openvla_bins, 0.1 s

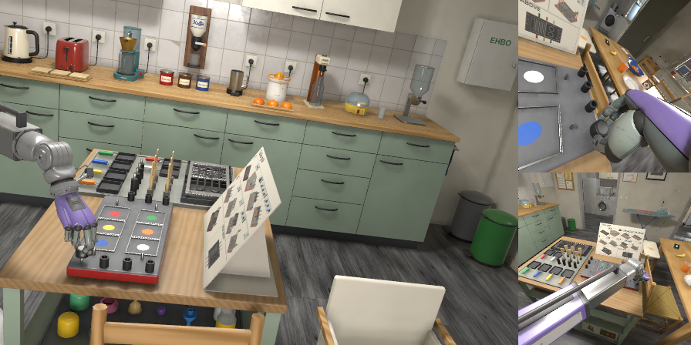R -428 182 1183, -17 92 34, 75 35 -56, 24, tips 15 28 121, 23 68 123, 6 66 123, -8 29 64, -17 31 56. Base. Camera 1580, 17 -92 -34

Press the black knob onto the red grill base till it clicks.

128 128 128 128 128 128 25 128 128 128 128 128 128 128 128 128 128 128 128 128 128 128 128 128 128
